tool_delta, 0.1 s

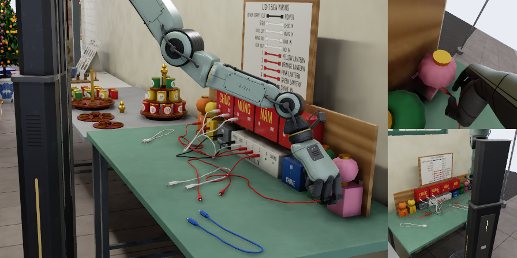R 345 500 1317, 8 96 26, 45 20 -87, 6, tips 22 40 128, 23 78 131, 8 53 80, -13 50 71. Base. Camera 546, 0 23 97, 100 -2 0

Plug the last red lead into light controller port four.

R476494482500500500503t500497500i500499500m500500507r500499507 B500500500
